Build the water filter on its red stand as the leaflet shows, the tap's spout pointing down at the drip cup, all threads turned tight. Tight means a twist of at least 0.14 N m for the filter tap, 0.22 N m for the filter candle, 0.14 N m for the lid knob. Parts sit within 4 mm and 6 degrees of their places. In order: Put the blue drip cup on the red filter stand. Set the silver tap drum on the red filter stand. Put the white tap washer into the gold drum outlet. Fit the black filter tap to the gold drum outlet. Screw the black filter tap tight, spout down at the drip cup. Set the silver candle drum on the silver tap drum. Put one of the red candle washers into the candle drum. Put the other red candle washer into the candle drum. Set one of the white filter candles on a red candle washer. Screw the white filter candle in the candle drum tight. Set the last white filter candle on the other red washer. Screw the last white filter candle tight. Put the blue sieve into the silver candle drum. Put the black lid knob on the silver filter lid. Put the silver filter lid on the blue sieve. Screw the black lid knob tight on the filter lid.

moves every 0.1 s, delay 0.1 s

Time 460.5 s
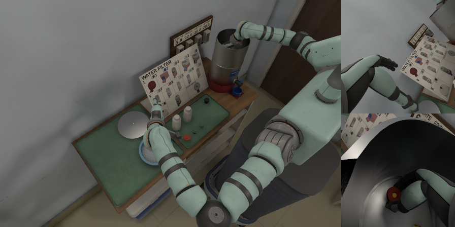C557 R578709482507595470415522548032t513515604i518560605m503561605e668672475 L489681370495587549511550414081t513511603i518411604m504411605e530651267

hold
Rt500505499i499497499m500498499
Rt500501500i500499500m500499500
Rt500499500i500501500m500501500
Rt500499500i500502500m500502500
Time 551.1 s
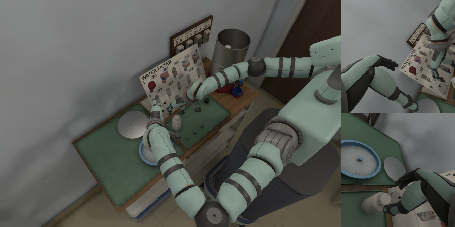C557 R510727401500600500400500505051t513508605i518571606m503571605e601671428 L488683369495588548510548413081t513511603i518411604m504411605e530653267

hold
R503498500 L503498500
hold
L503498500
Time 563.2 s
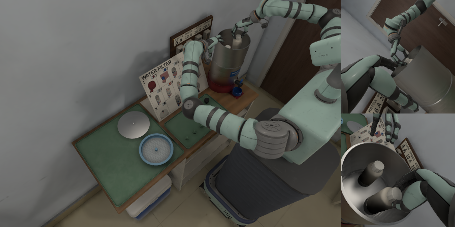C557 R595681497501600499403501523019t504523603i519555605m504555605e688642475 L561680469541582540441557443081t513511603i518411604m504411605e525674369

R499502500 L500505499e501500501
R500502499 L499503498
R501503498t511535484i498475488m500490496 L500503497
R501503498 L500502497
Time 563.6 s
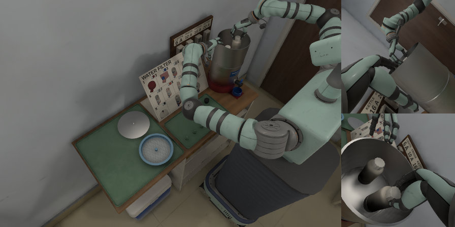C557 R595683497503600500403503523020t509522604i519555605m504553605e687642476 L561683469541582540441558443081t513511603i518411604m504411605e525674369

R500504499 L499502497
R499505499
Ri500475489m501493497 L499501499m500501501
hold
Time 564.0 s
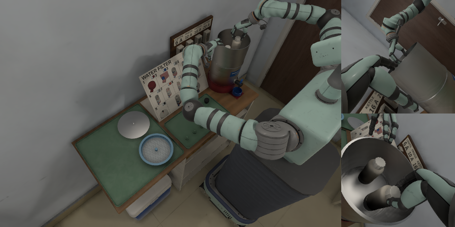C557 R595683497503600501403503523020t516521605i516556605m504551604e687643476 L561684469541582540442558443081t513511603i518409604m503409605e525675368

Li499502501m500502501
Rt503536483i497474487m500495498 Lm500503501
Lt500499500i499503501
R501502499 Li500503501m500504501
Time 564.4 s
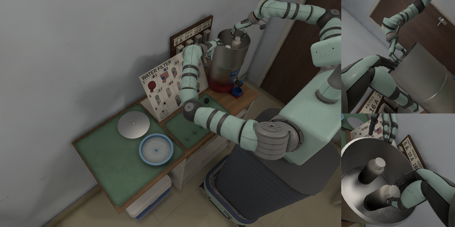C557 R595684497503600500403503523020t515521604i520556605m504551604e687643476 L560684468541581541442558443081t513511603i517409604m503409605e525675368

R500499499 Li500503501
R500496500
R500493499 Lm500504501
R500493498
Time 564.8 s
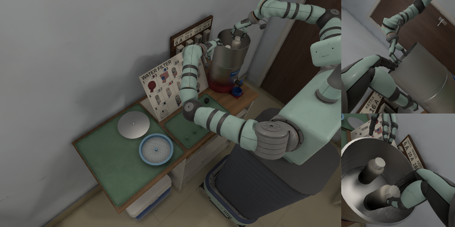C557 R595683497503600500403503523020t515522604i518557605m504552604e687642476 L560684469542581541442558443081t513510603i518411604m503410605e525675368

R500495498
hold
Rt502535483i499474488
Lm501503500
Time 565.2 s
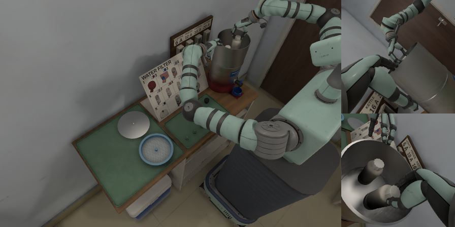C557 R595682497503600500403503523020t515522604i518557605m504552604e687642476 L560683469542581541442558443081t513510603i518412604m503410605e525675368

hold
hold
Rt502535484i501474489m501493497 Li500501500
hold
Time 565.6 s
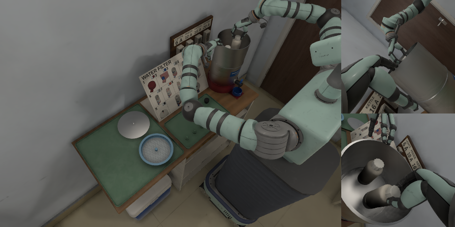C557 R595682497503600500403503523020t515522604i516557605m503552605e687642476 L560684469542581541442558443081t513510603i518412604m503410605e525675368

hold
Rt502534484i498473488
Li500499500
Lm500503501
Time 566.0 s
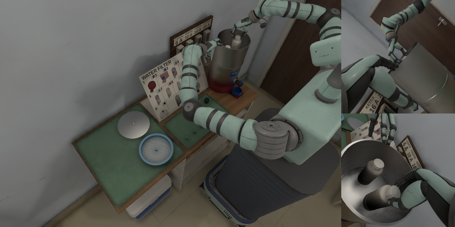C557 R595682497503600500403503523020t512522604i519557605m504553605e687642476 L560684469542581541442558443081t513510603i518413605m504410605e525675368

hold
Li501499499
hold
hold
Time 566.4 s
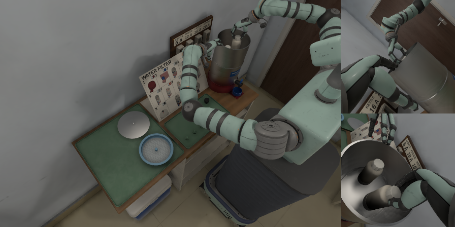C557 R595682497503600500403503523020t512522604i517557605m503553605e687642476 L560684469542581541442558443081t513510603i518412605m504410605e525675368

hold
Li500497499
hold
Rt506534484
Li500498499
Lm500504501
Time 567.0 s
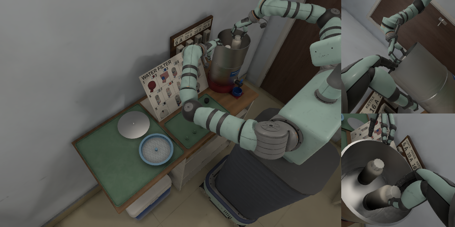C557 R595682497503600500403503523020t512522604i517557605m503553605e687642476 L560684469542581541442558443081t513510603i518410604m504410605e525675368

hold
hold
Li501498499
hold
hold
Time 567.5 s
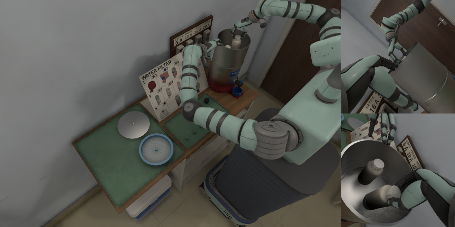C557 R595682497503600500403503523020t513522604i517557605m503553605e687642476 L560684469542581541442558443081t513510603i518410604m503410605e525675368

hold
hold
Li500497498
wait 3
Li500497498
Lm499504501
Li501496498
Li501496498
Li501496498
Li501496497
Li501496497
Li500496497m500505501
Li500496497
Li500496497
hold
Li500499500
Li500501500
Li500502501
hold
Rt503534484m501493497
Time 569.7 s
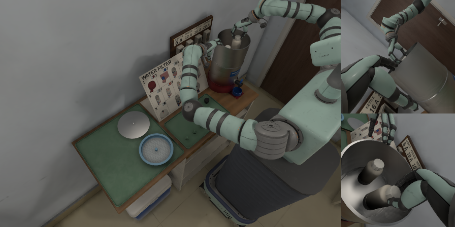C557 R595682497503600500403503523020t513522604i517557605m503553605e687642476 L560684469542581541442558443081t513510603i518410604m503410605e525675368

hold
hold
hold
hold
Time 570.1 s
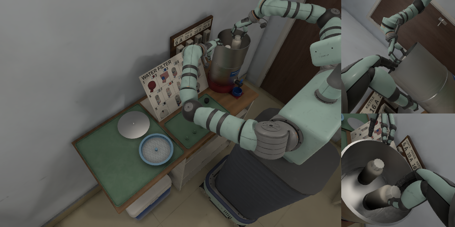C557 R595682497503600500403503523020t512522604i517557605m504553605e687642476 L560684469542581541442558443081t513510603i518411604m504410605e525675368

hold
hold
Li500502501
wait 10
Lm501504500
hold
hold
Lm500504501
Rt505534484
Li499502500
hold
R500498499501500500500
R500500498504500503500
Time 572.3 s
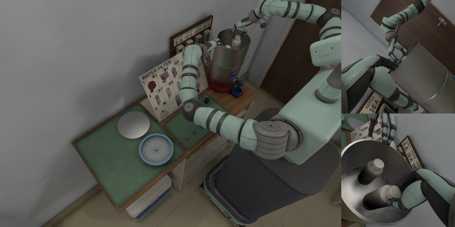C557 R595682497503600500403503523020t513522604i517557605m504553605e687642476 L560684469542581541442558443081t513510603i517411604m503410605e525675368

R501502498507500504500
R501503498505500503500
R500504498
R500504499 Li501500500
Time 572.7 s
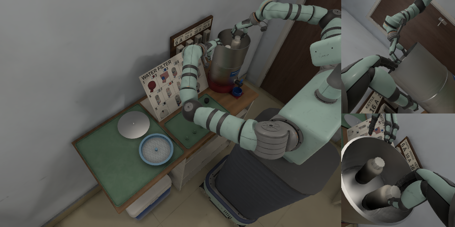C557 R595684497499600507403497523020t513522604i517557605m504553605e690643475 L560684469542581541442558443081t513510603i517412604m503410605e525675368

R500503499 Lm500504502
Li501501500
R500499499 Li500503501
L501501499i500504501
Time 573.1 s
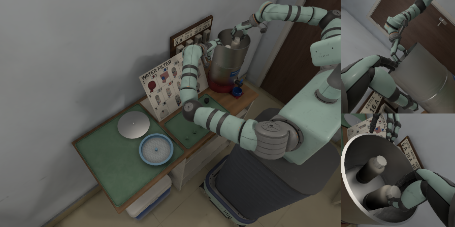C557 R595685497499600507403497523020t513522604i517557605m504553605e690643475 L560683469542581541442558443081t513510603i518413604m503410606e525675368

Li500500501
R500500499500501500500t504527490i499479492m500495498
R500500499500508500500t501510498i500493498m500498500 Li500498499m501505500
R500500499500515500500t500499500i500501500m500501500 Li500497499
R500500499500517500500
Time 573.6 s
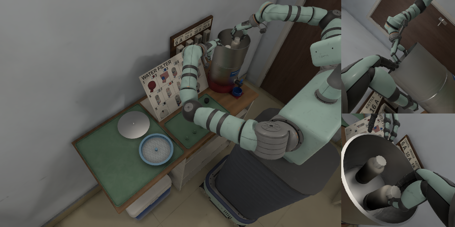C557 R595685497499600507405497531022t512521604i517558605m503553605e690642475 L560684468542581541442558443081t513510603i518414605m503410605e525675368

R500500499500518500500 Li500496498
R501499499500518500500i500499500 Li500495498
R501499498500518500500t502507499i500498500m500499500
R500499498500519500500t503513498i500494499m500497499 Li500494497
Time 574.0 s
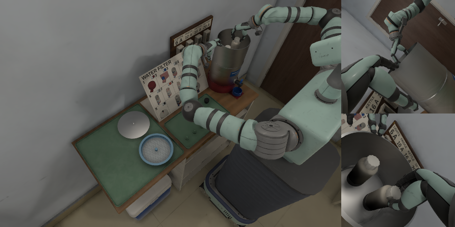C557 R595685497501600507417497555024t511520604i517559605m504555605e688641475 L560684469542581541442558443081t513510603i518414605m503410605e525675368

R500498498500518500500t503519495i500490497m500494498 Li500493497
R500498498500518500500 Lm501506501
R500499499500518499500 Li500492497
R500498499500518499500t504516496i500491498
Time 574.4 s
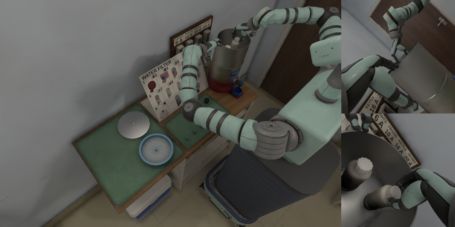C557 R595685497503600506435497576021t510522604i518558605m503554605e683640476 L560684469542581541442558443081t513510603i518414605m503410605e525675368

R500498498501518500500 Li500492496
R500498498501518500500t505515496 Li500497499
R500499498500518500500t505514496i499492498 Li500502501
R500499499500518500500t505513497m500496499 Li500503501
